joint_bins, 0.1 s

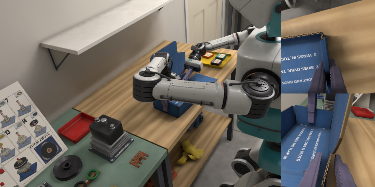R joints 59 52 -76 81 -37 53 -91, 516 -116 31, 9 91 -40, 100 -9 2, 29. L joints 99 27 -105 98 -84 77 -117, 457 94 36, 1 -1 -100, 10 99 -1, 10. Torso joints 290. Base. Camera -83 848 761, 56 -61 -56, -79 -59 -15

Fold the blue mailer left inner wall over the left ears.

128 128 128 128 128 128 128 67 128 128 128 128 128 128 128 10 128 128 128 128
